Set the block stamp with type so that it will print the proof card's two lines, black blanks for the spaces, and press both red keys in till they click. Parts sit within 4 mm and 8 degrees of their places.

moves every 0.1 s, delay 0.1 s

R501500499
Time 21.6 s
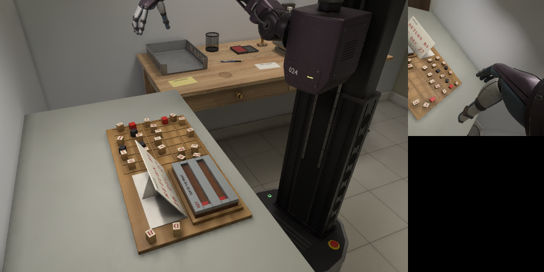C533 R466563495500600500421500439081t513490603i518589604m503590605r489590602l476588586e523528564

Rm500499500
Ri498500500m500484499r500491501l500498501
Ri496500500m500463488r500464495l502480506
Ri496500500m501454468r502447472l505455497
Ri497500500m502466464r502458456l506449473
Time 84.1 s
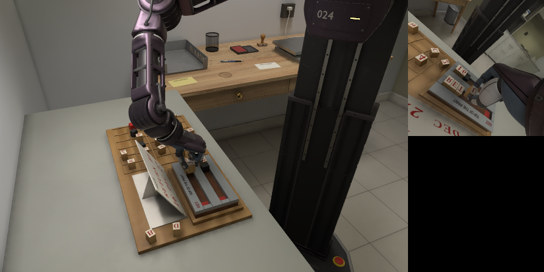C533 R497623403500600500593500537008t513525604i513552606m505538552r492535547l482535543e480537442

hold
hold
R502506500500500500500
R502513501500499500500
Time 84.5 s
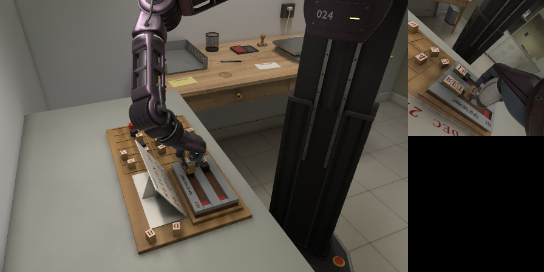C533 R497623403500600500593500537008t513525604i513552606m505538552r492535547l482535543e480537441

R502517501
R501515502
R500510503
R499506504
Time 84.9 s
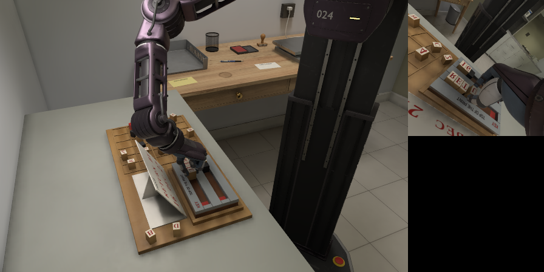C533 R497629403500600500593500538008t513525604i513552606m505538552r492535547l482535543e482541440

hold
hold
hold
R501500500t501513496i503486495
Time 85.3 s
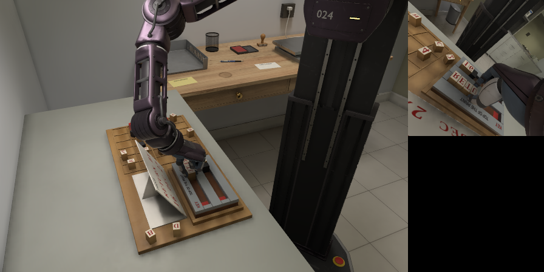C533 R497630404500600500593500538008t513525604i513552606m505538552r492535547l482535543e482542440

Rt500504499i501495499
Rt500499500i500501500
Rt500497500i499503500
R501498500t500495500i499505500
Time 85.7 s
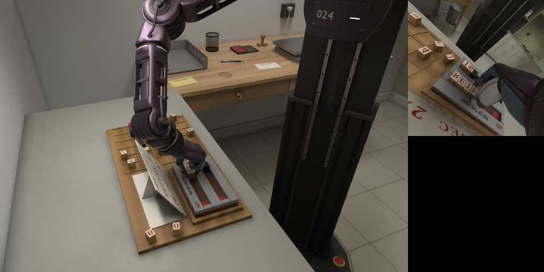C533 R497630404500600500593500538011t512523604i513554606m505538552r492535547l482535543e482542440

R501495500t500495500i499507499m500499504r500500503l500500502
R502488501t500498500i500504499r500499503l500499503
R501482503i500502500m500500505r500499506l501498505e493485506
R501484513501499501500m500500505l500499503
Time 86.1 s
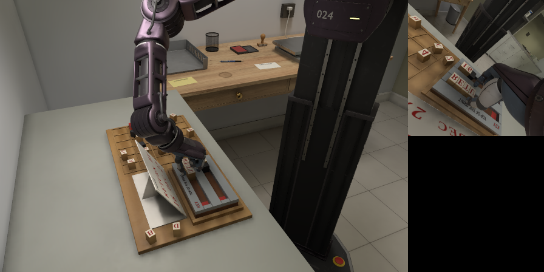C533 R497626404500600500592500538017t512519604i512560605m505537556r492534551l482533546e481539441

R500489526503498501500m500500505r500499504l500500503
R500495544504496502500i500499500m500500502r500500502l500500502
R500498557506494503500m500500502l501500502
R500500565506493503500
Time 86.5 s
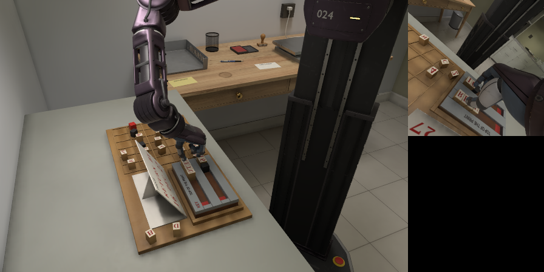C533 R497624419497600504591501542017t512519604i512560606m505537561r492534555l482533549e477534451

R500500567507493503500
R500499566507494503500m500500501
R500500565507494504500
R500504559506494504500
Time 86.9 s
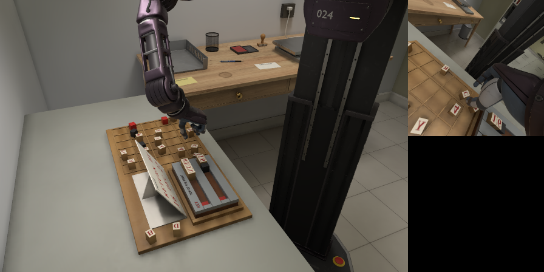C533 R496624446492599512586500550016t512519604i512559606m505537562r492534555l483533550e477530467

R500508549505495503500
R501508532504497502500
R501505517502498501500
hold
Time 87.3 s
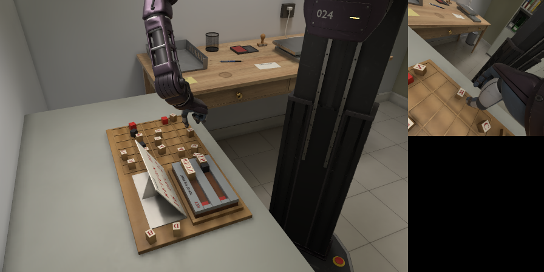C533 R496626460488598517584501555016t512519604i512559606m505537562r492534555l483533550e478530474

R500500501
hold
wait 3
R499507503
R496515505501500500500
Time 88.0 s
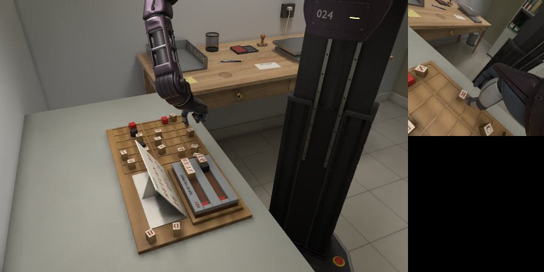C533 R496627461488598517584500555016t512519604i512559606m505537562r492534555l483533550e478530474

R496519506
R497518504
R499514502
R500511501t500504500i500494500
